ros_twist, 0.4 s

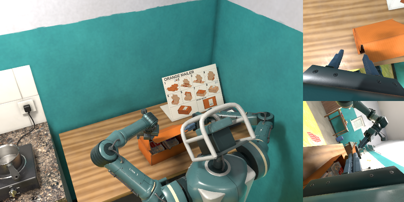R 433 -130 191, -17 99 3, 16 0 99, 2. L 453 111 234, 46 -8 -89, -43 -89 -14, 59. Base. Camera -547 582 1252, 72 -37 -58, -48 -88 -3

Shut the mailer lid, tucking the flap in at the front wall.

right_twist: {linear: {x: 0.006, y: 0.000, z: -0.089}, angular: {x: -0.02, y: -1.52, z: 0.02}}
right_gripper: {position: 0.000}
left_twist: {linear: {x: 0.021, y: -0.159, z: -0.002}, angular: {x: 0.53, y: 0.29, z: -1.30}}
left_gripper: {position: 0.078}
cmd_vel: {linear: {x: 0.000, y: 0.000}, angular: {z: 0.000}}
